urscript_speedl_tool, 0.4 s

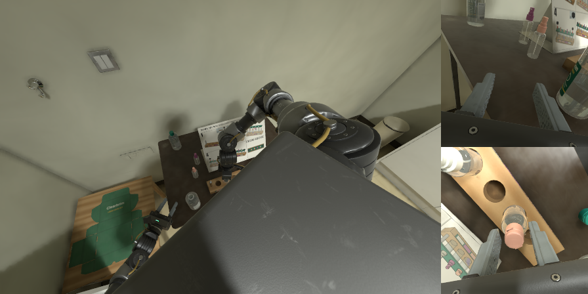R 34 772 351, 0 100 0, -6 0 -100, 38. L -269 816 215, 29 22 93, 95 0 -30, 53. Base. Head -44 54. Camera 865, 0 81 58, 100 0 0

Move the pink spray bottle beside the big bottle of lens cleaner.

speedl(in_tool([0.000, 0.000, -0.026, 0.00, 0.00, 0.00]), a=5) # right
rq_move(167) # right
speedl(in_tool([0.000, 0.000, 0.000, 0.00, 0.00, 0.00]), a=5) # left
rq_move(133) # left
set_base([0.000, 0.000, 0.000])
set_head([0.00, 0.00])
